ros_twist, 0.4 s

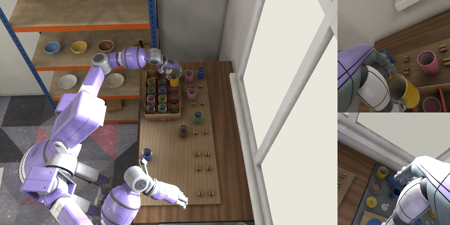R 555 -174 358, 0 0 -100, 100 0 0, 96, tips 15 -12 123, 21 106 124, 4 106 125, -13 107 122. L 459 608 165, 0 0 -100, -84 -53 0, 43, tips 15 -17 124, 24 -76 125, 6 -76 125, -10 -43 55. Base. Camera 632 -547 1506, -10 55 -83, 99 15 -2

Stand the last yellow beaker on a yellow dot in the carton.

right_twist: {linear: {x: 0.000, y: 0.000, z: 0.000}, angular: {x: 0.00, y: 0.00, z: 0.00}}
right_gripper: {position: 0.096}
right_thumb: {thumb_x: 0.000, thumb_y: 0.000, thumb_z: 0.000}
right_index: {index_x: 0.000, index_y: 0.000, index_z: 0.000}
right_middle: {middle_x: 0.000, middle_y: 0.000, middle_z: 0.000}
right_ring: {ring_x: 0.000, ring_y: 0.000, ring_z: 0.000}
left_twist: {linear: {x: -0.043, y: 0.216, z: -0.007}, angular: {x: 0.01, y: -0.01, z: 0.57}}
left_gripper: {position: 0.029}
left_thumb: {thumb_x: 0.000, thumb_y: 0.000, thumb_z: 0.000}
left_index: {index_x: 0.000, index_y: 0.000, index_z: 0.000}
left_middle: {middle_x: 0.000, middle_y: 0.000, middle_z: 0.000}
left_ring: {ring_x: 0.000, ring_y: 0.000, ring_z: 0.000}
cmd_vel: {linear: {x: 0.000, y: 0.000}, angular: {z: 0.000}}
